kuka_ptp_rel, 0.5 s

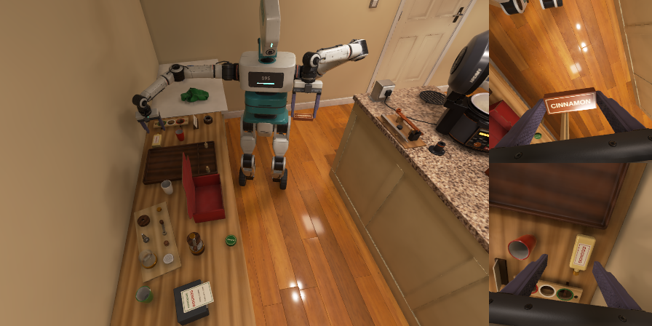R joints 113 78 -124 58 -88 94 -42, 332 -687 136, -24 -5 -97, 33 -94 -3, 90. L joints 149 46 -119 111 119 -84 56, 422 210 371, 26 0 -97, 0 100 0, 98. Torso joints 378. Base. Camera 1440 65 1090, -67 -11 -73, -13 99 -3

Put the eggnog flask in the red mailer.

R: PTP_REL {A1 -11.92, A2 -2.33, A3 -1.04, A4 -9.14, A5 7.05, A6 -9.88, A7 -2.45}
L: GRIP(95.0)
